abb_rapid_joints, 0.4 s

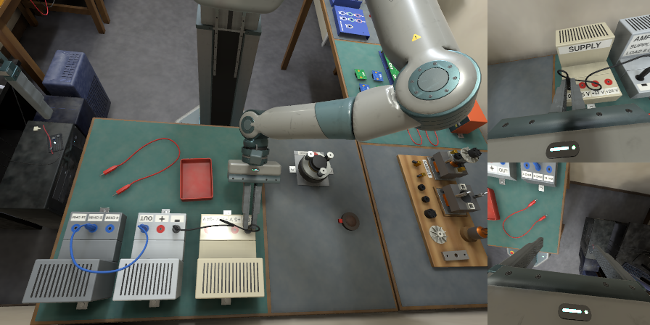R joints 31 80 -28 125 -95 97 -141, 422 -473 233, 0 0 -100, 0 -100 0, 128. L joints 87 11 -137 114 -164 82 -44, 622 66 77, 79 1 -61, 1 -100 0, 10. Torso joints 801. Base. Camera 757 -42 722, -43 13 -89, 1 99 14
T_ROB_R: MoveAbsJ [30.7,80.1,-28.2,125.0,-95.4,97.1,-140.5], vmax, fine, tool0;
T_ROB_R: g_MoveTo 128.0;
T_ROB_L: MoveAbsJ [86.7,11.2,-137.1,114.2,-164.2,82.0,-43.8], vmax, fine, tool0;
T_ROB_L: g_MoveTo 10.4;
Set_torso [800.6];
Set_base [0.0,0.0,0.0];

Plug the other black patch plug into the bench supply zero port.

T_ROB_R: MoveAbsJ [30.9,79.8,-28.3,124.7,-95.5,97.4,-140.6], vmax, fine, tool0;
T_ROB_L: MoveAbsJ [86.6,8.3,-141.3,111.4,-164.2,79.4,-39.5], vmax, fine, tool0;
T_ROB_L: g_MoveTo 0.3;
Set_base [0.0,-0.2,0.0];
